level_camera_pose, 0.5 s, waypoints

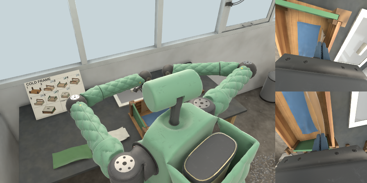R 195 1068 1274, 0 100 0, -39 0 92, 3. L 28 1068 1204, 0 100 0, -39 0 92, 3. Base. Camera 1235, -2 63 77, 100 3 0
R549767569500600500461500592003 L507767551500600500461500592003 B500500500

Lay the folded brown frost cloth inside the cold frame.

R558787547498600504461496592005 L516788529499600504461496592005
